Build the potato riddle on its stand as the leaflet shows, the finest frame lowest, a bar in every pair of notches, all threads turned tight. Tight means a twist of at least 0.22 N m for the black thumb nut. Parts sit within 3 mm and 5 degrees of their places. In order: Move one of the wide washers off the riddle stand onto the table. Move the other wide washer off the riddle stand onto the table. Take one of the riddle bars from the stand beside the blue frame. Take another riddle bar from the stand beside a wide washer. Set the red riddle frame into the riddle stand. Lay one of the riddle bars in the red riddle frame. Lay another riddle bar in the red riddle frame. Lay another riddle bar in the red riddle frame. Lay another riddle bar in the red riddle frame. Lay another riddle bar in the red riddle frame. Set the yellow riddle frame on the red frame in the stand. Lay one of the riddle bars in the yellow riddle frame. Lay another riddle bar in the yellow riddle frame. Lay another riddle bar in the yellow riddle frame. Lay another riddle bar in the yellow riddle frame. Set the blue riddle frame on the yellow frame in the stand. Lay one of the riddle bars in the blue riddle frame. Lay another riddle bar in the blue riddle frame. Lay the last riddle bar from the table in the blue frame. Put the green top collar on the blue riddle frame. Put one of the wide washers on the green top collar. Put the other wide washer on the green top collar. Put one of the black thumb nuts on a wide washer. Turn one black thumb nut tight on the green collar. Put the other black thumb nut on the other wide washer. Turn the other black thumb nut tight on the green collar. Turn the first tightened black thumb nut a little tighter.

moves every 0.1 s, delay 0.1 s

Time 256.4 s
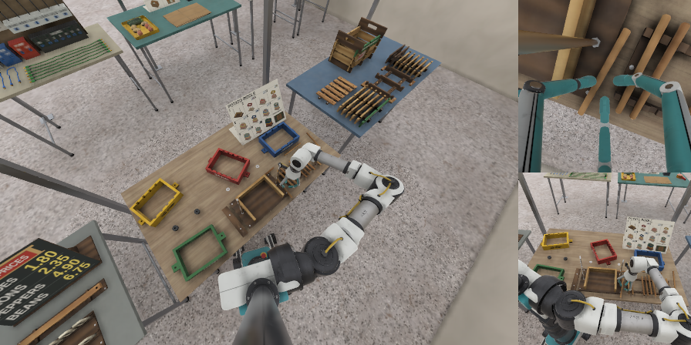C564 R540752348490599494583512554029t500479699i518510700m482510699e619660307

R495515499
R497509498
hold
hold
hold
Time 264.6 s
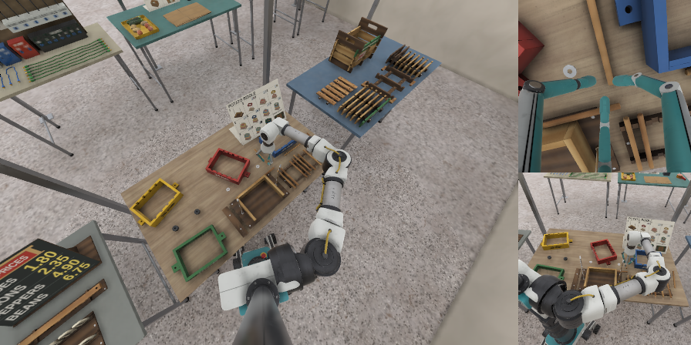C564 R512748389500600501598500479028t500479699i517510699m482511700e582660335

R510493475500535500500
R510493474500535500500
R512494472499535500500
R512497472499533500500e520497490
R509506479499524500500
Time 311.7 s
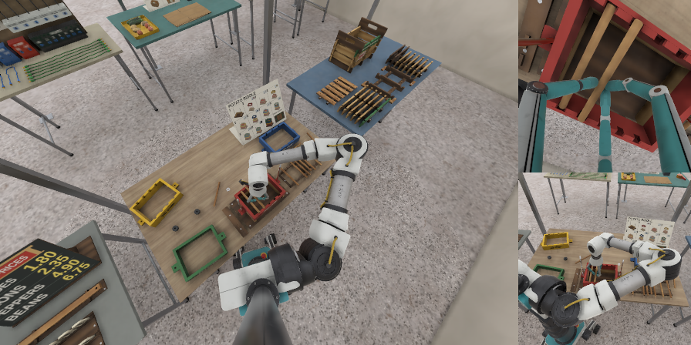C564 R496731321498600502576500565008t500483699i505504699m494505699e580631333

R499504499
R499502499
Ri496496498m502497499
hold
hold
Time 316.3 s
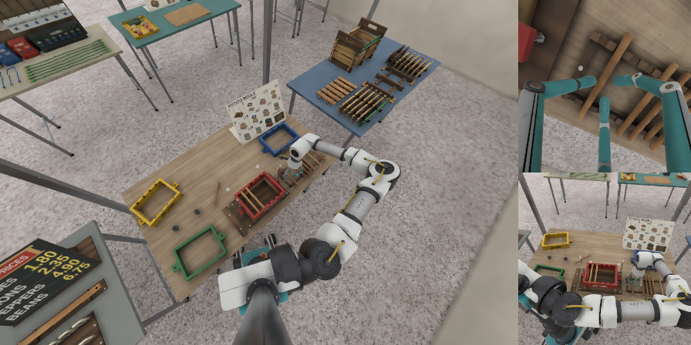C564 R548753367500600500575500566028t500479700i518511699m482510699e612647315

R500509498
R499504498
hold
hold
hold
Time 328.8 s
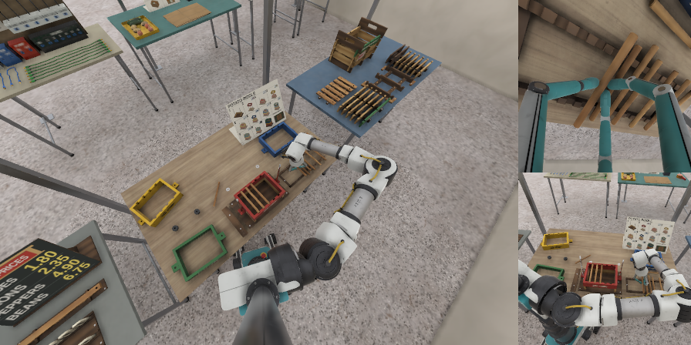C564 R557747382525594522571467562011t500484699i509506699m493505699e605642320

R449460516497500504500
R447461515496500504500
R444464510496500505500
R442467503496500505500
R441472493496500505500
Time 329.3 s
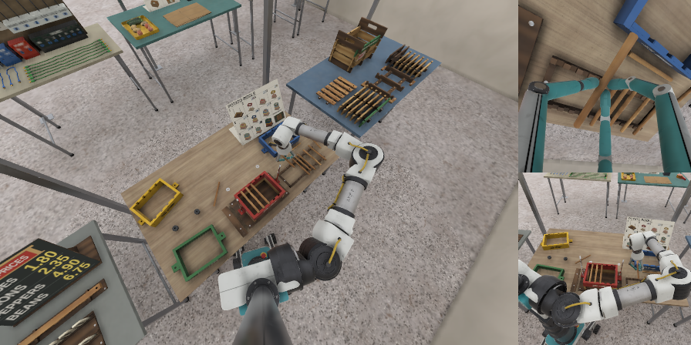C564 R534731388519597516573475564011t500484699i509506699m493505699e591636329

R440478483496500505500i500497499m501495499e469491513
R442485474496500505500
R444490467496500506500
R448495460495500506500
R453497454495500505500
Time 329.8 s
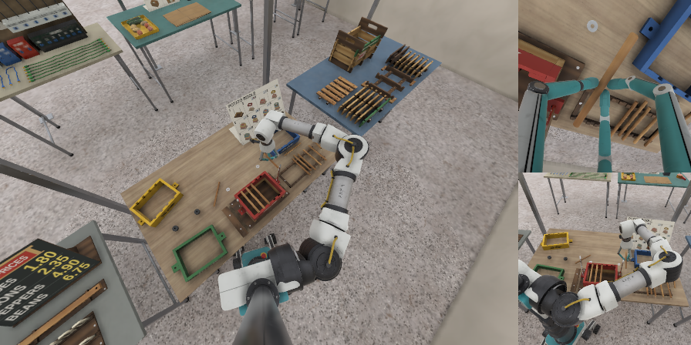C564 R509723378511599510575485565011t500484699i509506698m492505699e579632334

R464498448495500505500
R478499442496500505500
R498499439496500505500e523499491
R518499440496500504500
R530500446496500504500
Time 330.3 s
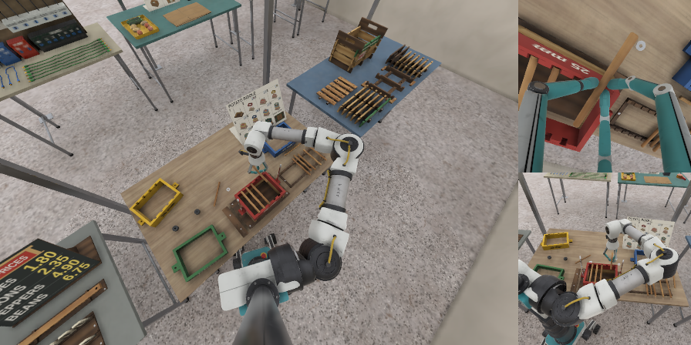C564 R498723354504600504575494565011t500484699i509505698m492505699e582632332

R534502453
R527507465498500502500
R516514479498500501500
R506516490
R500511496
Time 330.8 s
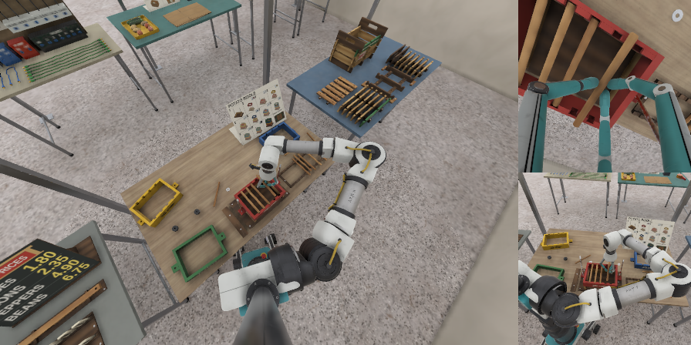C564 R509726338500600501575500566011t500484699i509505698m492505699e595635326

hold
hold
hold
hold
R498500497501498500500
R496501495501497501500e502499499
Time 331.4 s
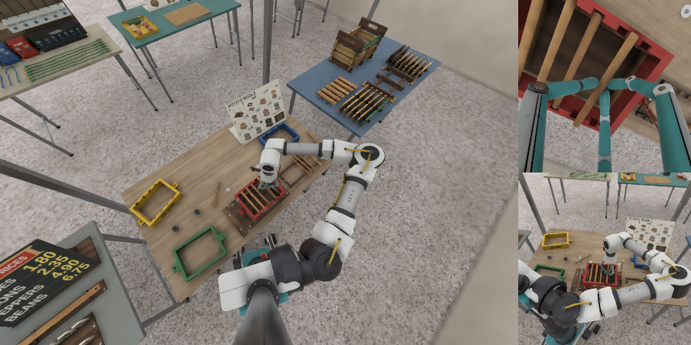C564 R509728337500600500575500566011t500484699i509505698m492505699e595636327

R494502494
R495502494
R496503496
R497503498
R498504498
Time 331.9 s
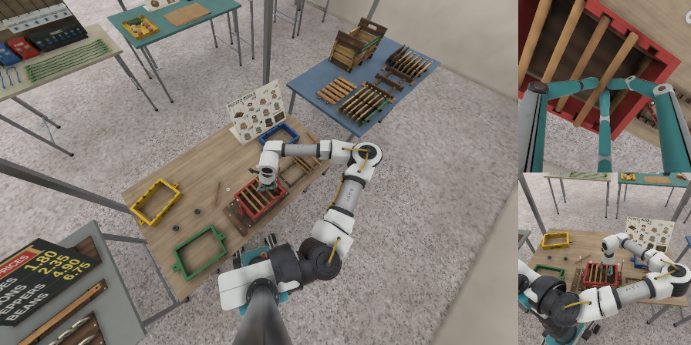C564 R507730336499600501574500568011t500484699i509505698m492505699e593637328

R499505498
R500506499
R500506499
R499504499
hold
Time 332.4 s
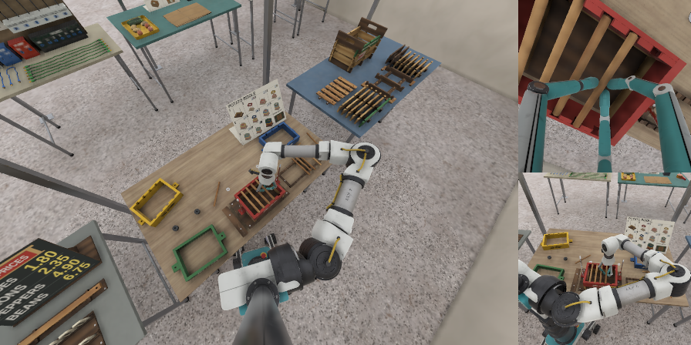C564 R507733336499600501574500568011t500484699i509505698m493505699e593638328

R499500499
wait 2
Rt500503499i500499500m501498499
Rt500501500i500501500m500500501
Rt500499500i501501500m499500500
Rt500498500i502501500m498501500
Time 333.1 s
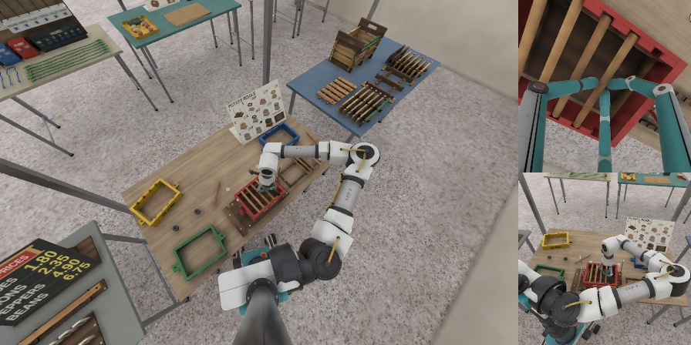C564 R507734336499600501574500568012t500483700i509506698m492505700e593638328

Rt500497500i503501500m498501500
Rt500497500i503501500m497501500
Rt500497500i505503501m492504500
Rt500499500i505503501m492504500
Ri504502501
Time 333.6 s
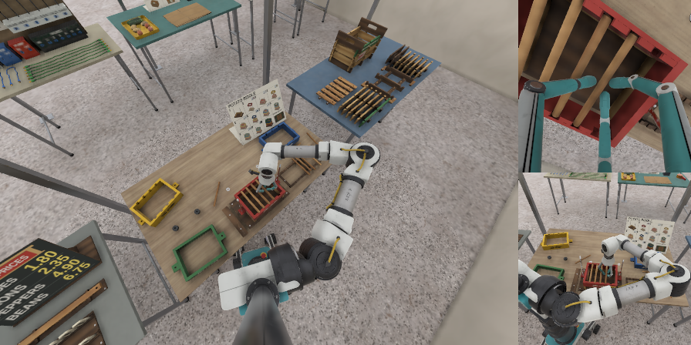C564 R507734336499600501574500568023t500479700i514509699m486508700e593638328

Rt500501500
R500493498
R501481498501500500500i501500500
R512476495
R530480490
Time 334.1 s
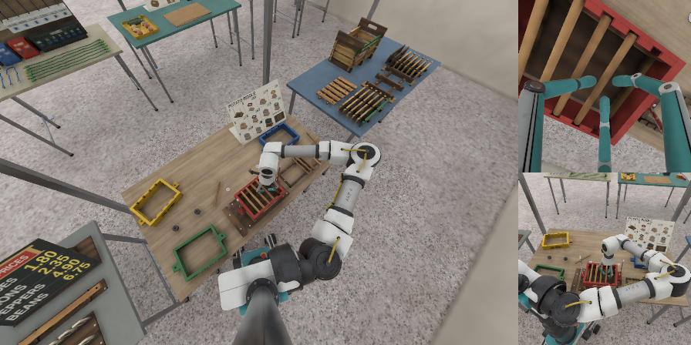C564 R507730336499600501574500568028t500480700i517510700m482510700e595636327

R548490485501500499500e548503465
R559495482501500498500e556507456
R562498484
R564498490501501497500
R562499503501501497500
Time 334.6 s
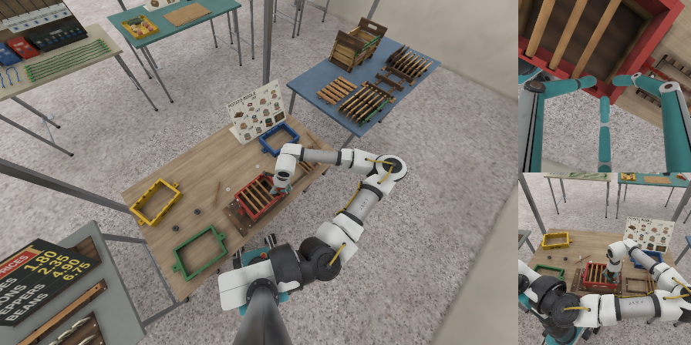C564 R530726331500600503574498568028t500480700i518510700m482510700e618640308

R558499518501501496500
R549500534
R539500547501501497500
R530503555502501497500
R525506558502501496500e492496510
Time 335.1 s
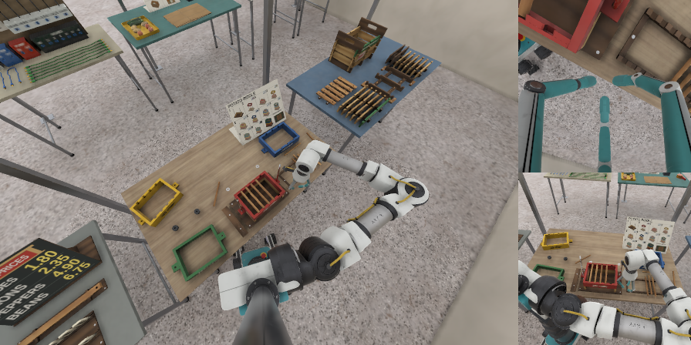C564 R552727343503600504575495566028t500480700i518510700m482510700e626646297

R522513559502500496500e488496516
R521518558503500497500e487497520
R519525556503501498500e485500520
R517530554503501498500
R515532549
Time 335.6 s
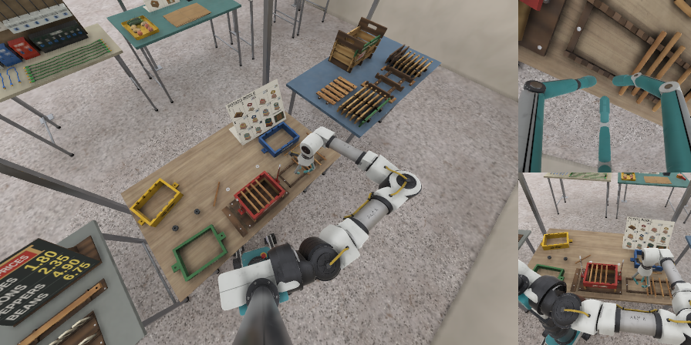C564 R563734369507600506575490565028t500480700i518510700m482510700e619644306

R513531543502500498500
R510529532
R506527519
R503521508
R501511502
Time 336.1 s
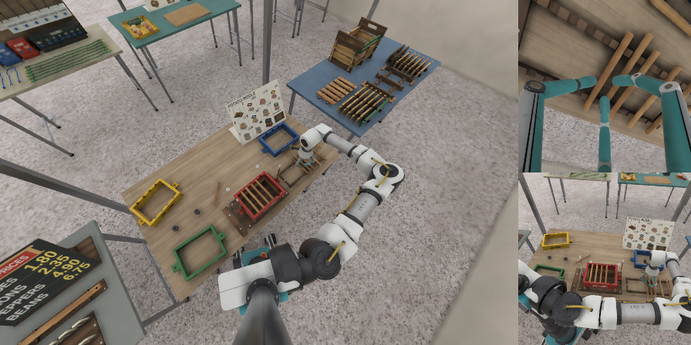C564 R568749385509599507575488565028t500480700i518510700m482510700e613648313

hold
R499499499501500500500
hold
hold
R500505499
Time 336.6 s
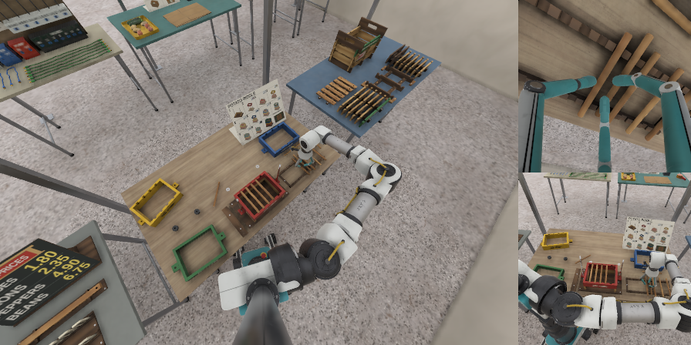C564 R568751385509599508575488565028t500480700i518510700m482510700e613648313

R500512499
R501516499
R501514499
R500509499
hold
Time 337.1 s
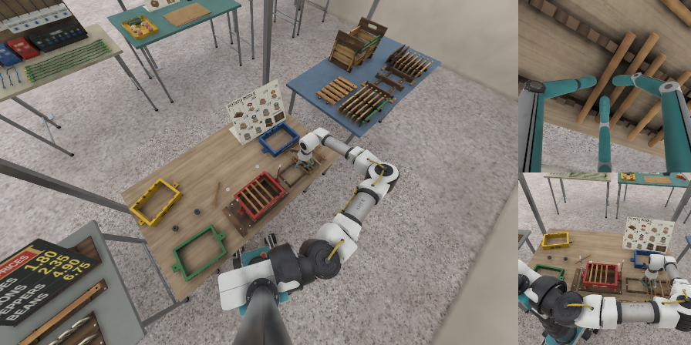C564 R569756385509599508575488565028t500480700i518510700m482510700e612650314

hold
hold
Rt500503500i497499500m503498500
Rt500505500i495498500m505497500
Rt500505500
Rt500505500i496497500m505497500
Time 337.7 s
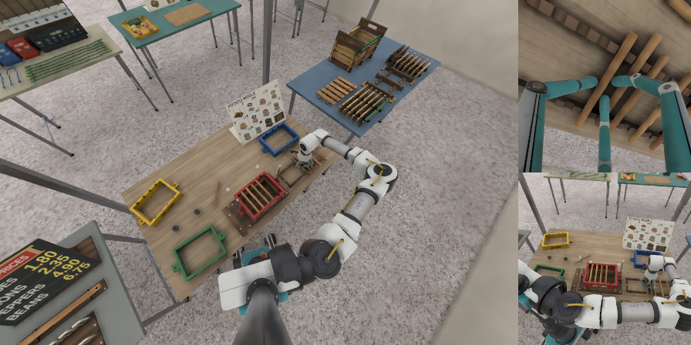C564 R569757386509599508575488565020t500483700i514508700m486508700e612650314

Rt500505500i496497500m505497500
Rt500500499i496497500m505497500
Rt500500499i500500499m505496499
Rm506496499
Rt500501500i499499500m501498500
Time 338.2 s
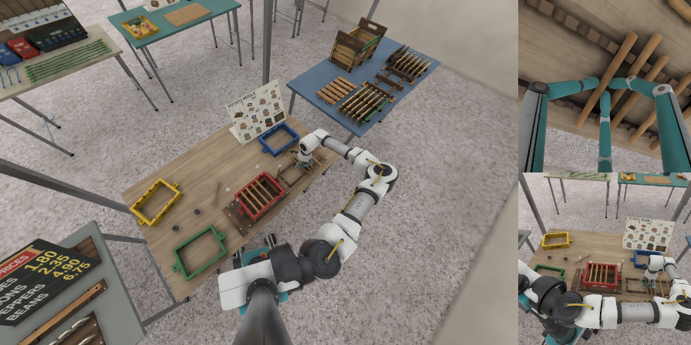C564 R569757386509599508575488565014t500484700i511507699m491506700e612650314

Rt500504499i494496499m504496498
R499497499
R499487498t500505499m504496498
R499475495e505492495
R501462486e513489486
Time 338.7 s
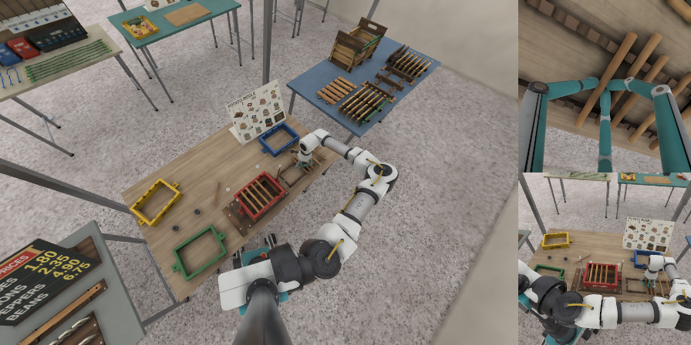C564 R569755385509599508575488565009t500484700i507505699m494505699e613649313

R503456474e520488477
R506451465e526490469
R508449460
R508449459499500500500
R508448459
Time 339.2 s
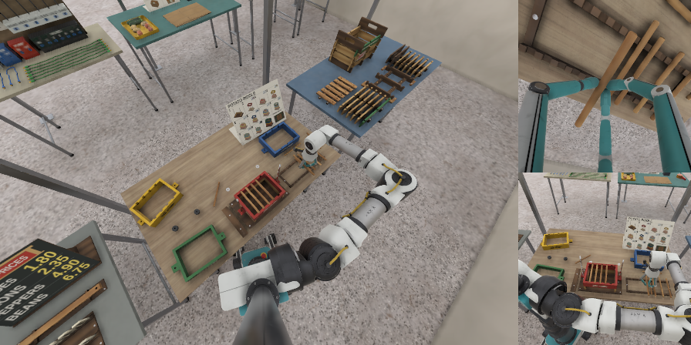C564 R571735373509599509575487565009t500484700i507505699m494505699e624645300

R507448458498500501500
R507448458
R504449457
R499450457
R490451456
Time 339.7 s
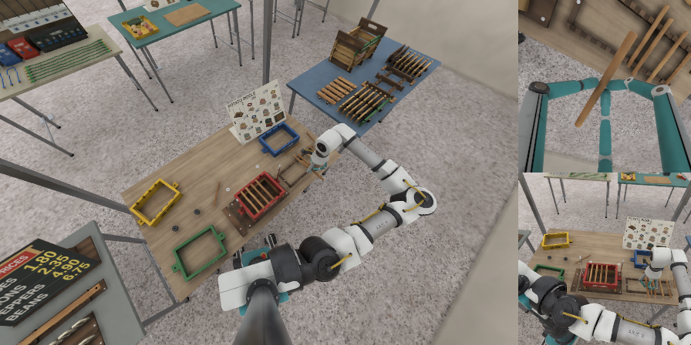C564 R574712355508599508575489565009t500484700i507505699m494505699e632647286

R482454457498500500500
R471460459
R460467462e493483512
R449477468e488476522
R442486474499500501500e480473530
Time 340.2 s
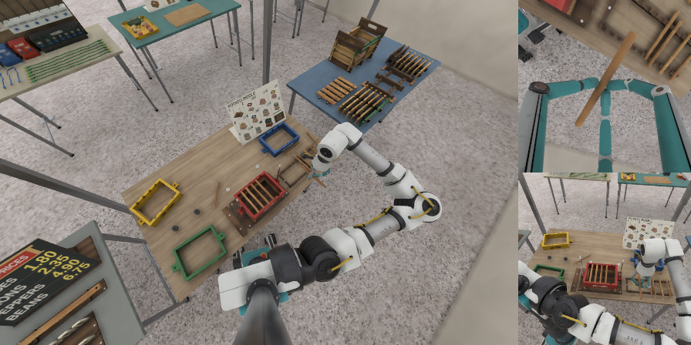C564 R563695338508599507575490565009t500484700i507505699m494505699e630642289

R438496481498500501500e474471536
R436504486
R437512492
R439520497
R447530506499500502500
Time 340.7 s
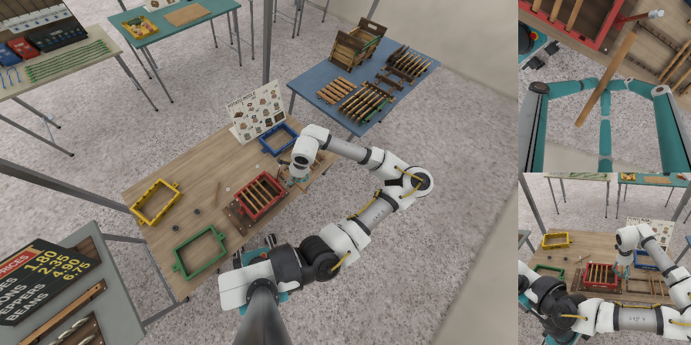C564 R536696331508600506575490566009t500484700i507505699m494505699e614629309

R455539514e467499532
R465546521
R472549525
R478547524
R483543521
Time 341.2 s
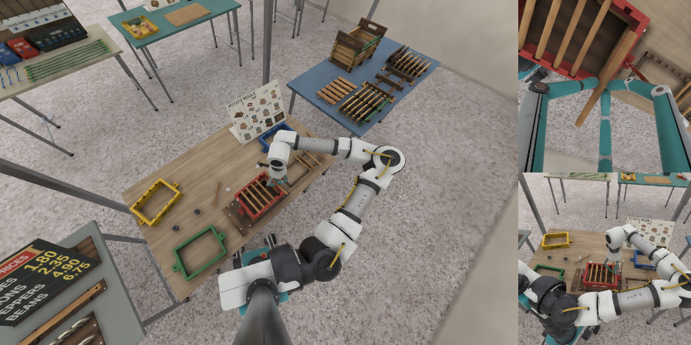C564 R519715339507600504575492566009t500484700i507505699m494505699e600631322

R490536513
R496528507501500501500
R499517501
hold
hold
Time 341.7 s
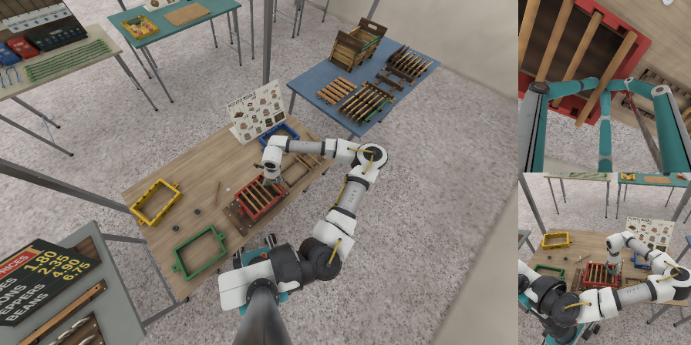C564 R516728344506600504575493566009t500484700i507505699m494505699e597636326

R499499499
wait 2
R497500497500500501500
R495501495
R494502494
R494502494
